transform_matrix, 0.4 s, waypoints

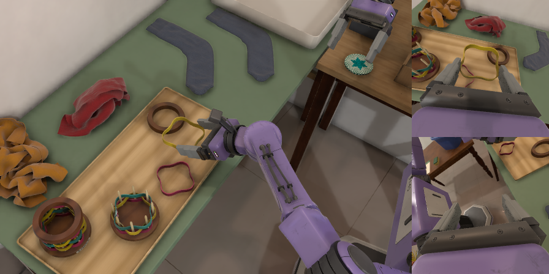R 384 -236 1091, 12 75 -65, 90 -36 -25, 94. L 663 74 946, 83 -10 -55, -12 -99 -1, 85. Camera 419 622 1796, 21 -54 -82, -91 -41 4
right matrix: 0.416 0.901 0.120 0.384 0.552 -0.355 0.754 -0.236 0.723 -0.247 -0.646 1.091; gripper: 0.094
left matrix: 0.543 -0.125 0.830 0.663 -0.073 -0.992 -0.102 0.074 0.836 -0.005 -0.548 0.946; gripper: 0.085

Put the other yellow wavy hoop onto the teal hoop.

right matrix: 0.416 0.901 0.121 0.384 0.553 -0.356 0.753 -0.236 0.722 -0.246 -0.647 1.092
left matrix: 0.526 -0.274 0.805 0.692 -0.148 -0.962 -0.230 0.251 0.837 0.002 -0.546 0.959; gripper: 0.079
